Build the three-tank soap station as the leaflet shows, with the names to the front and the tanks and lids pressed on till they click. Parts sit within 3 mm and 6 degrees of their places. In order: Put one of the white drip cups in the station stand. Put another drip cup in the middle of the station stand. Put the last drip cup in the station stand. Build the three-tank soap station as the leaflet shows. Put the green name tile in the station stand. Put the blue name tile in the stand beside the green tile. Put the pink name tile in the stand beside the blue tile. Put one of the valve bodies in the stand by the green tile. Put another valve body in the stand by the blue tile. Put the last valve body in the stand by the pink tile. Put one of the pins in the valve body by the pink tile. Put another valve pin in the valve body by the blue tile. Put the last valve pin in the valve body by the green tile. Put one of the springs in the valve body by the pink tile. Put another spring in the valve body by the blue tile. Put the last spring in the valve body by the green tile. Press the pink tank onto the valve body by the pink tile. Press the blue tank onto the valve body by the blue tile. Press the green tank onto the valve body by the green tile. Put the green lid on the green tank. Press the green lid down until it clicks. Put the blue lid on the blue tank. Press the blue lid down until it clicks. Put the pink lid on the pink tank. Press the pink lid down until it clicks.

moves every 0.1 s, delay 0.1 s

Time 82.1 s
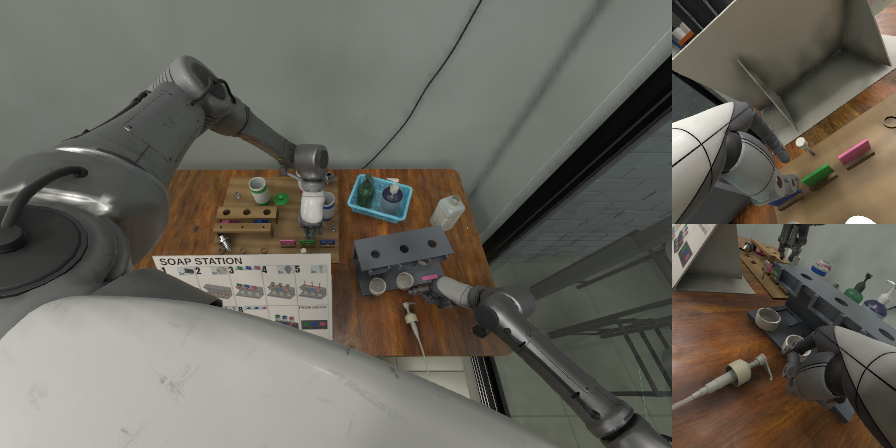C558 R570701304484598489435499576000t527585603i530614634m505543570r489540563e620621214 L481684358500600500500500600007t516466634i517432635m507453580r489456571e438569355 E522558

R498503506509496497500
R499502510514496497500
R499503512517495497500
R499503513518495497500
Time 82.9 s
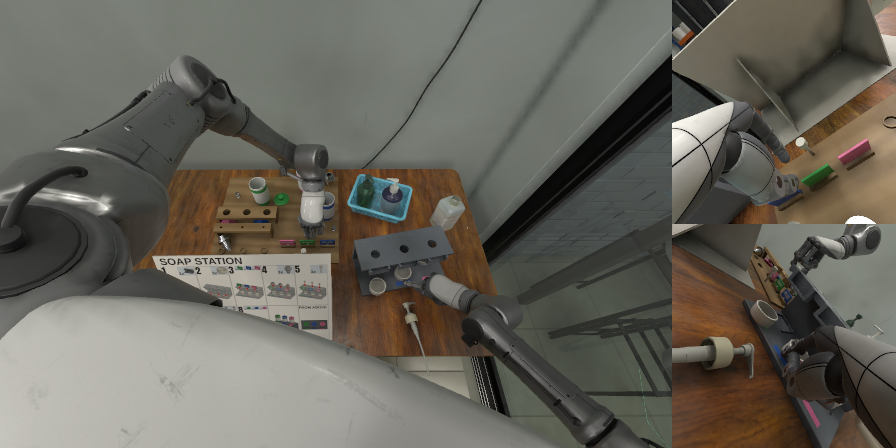C558 R569705315493596528425477562000t527585603i530614634m505543570r489540563e616624213 L480684358500600500500500600007t516466634i517432635m507453580r489456571e438569355 E522558

R498503514518494497500
R499502513517495497500
R499502512515496498500
R499501510512497498500
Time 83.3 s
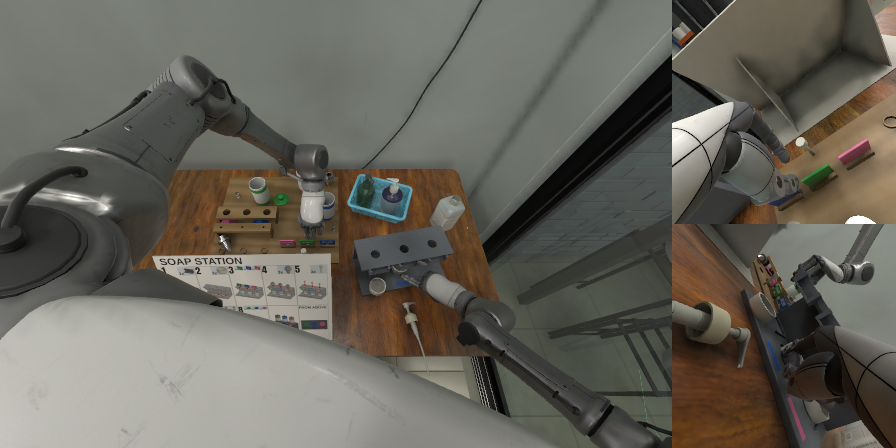C558 R568706322494586550419466548000t527585603i530614634m505543570r489540563e619621218 L480684358500600500500500600007t516466634i517432635m507453580r489456571e438569355 E522558

R499501508509498498500
R498500505507498499500
R499499504506498499500
R500500502
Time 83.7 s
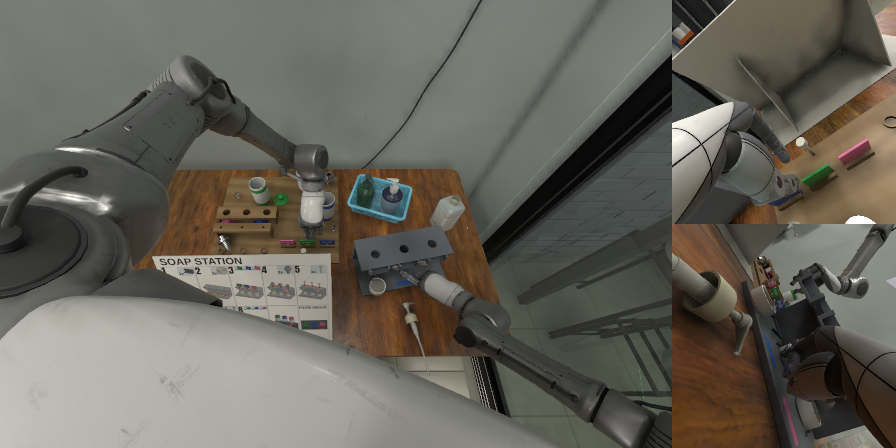C558 R568706326494579561417462541000t527585603i530614634m505543570r489540563e622618226 L480684358500600500500500600007t516466634i517432635m507453580r489456571e438569355 E522558

R499499499
R501498489e505496497
R503497479501500500500e508494488
R504496475e508495483
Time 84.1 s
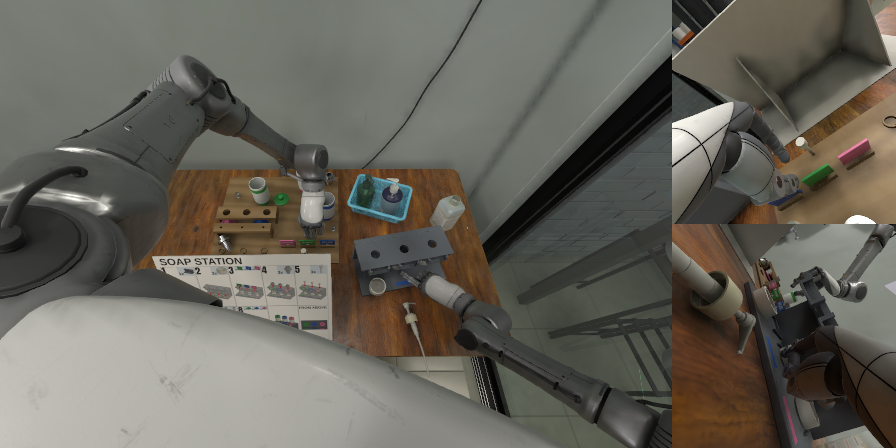C558 R569706324494578562416462540000t527585603i530614634m505543570r489540563e623617226 L480684358500600500500500600007t516466634i517432635m507453580r489456571e438569355 E522558

R504496477e507495485
R502498486e504497492
R501499495e501498500
Re500499503
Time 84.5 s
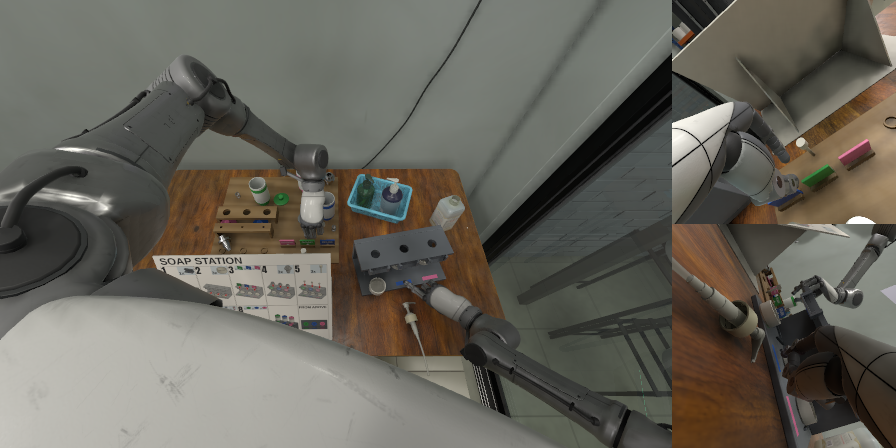C558 R570705317494577563416462539000t527585603i530614634m505543570r489540563e625616220 L480683358500600500500500600007t516466634i517432635m507453580r489456571e438569356 E522558

hold
R498498499499499499500
R495492498498497497500
R489485495497495494500
